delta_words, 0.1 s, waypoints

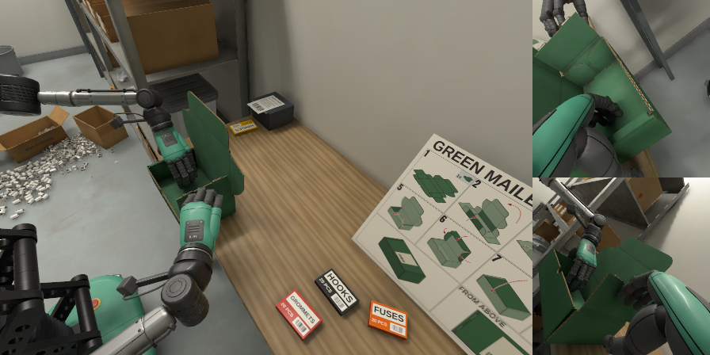R -136 492 361, 3 73 68, -10 -68 73, 53, tips 15 13 124, 21 82 126, 4 80 125, -12 81 121, -28 83 109. L -263 576 573, 0 100 1, -57 -1 82, 81, tips 15 1 124, 21 -94 125, 4 -95 125, -13 -94 122, -27 -95 107. Base. Camera 1394, 1 72 70, 100 -1 0

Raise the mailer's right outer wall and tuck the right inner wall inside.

R left 1 away 25 tipnear 2 ccw 8 tipright 1 open 1t500500500i500501500m500500500r500500500l500500500 L down 11 tipaway 1 tipleft 2 open 6t500500500i500500501m498489501r500500500l500500500 B500500500
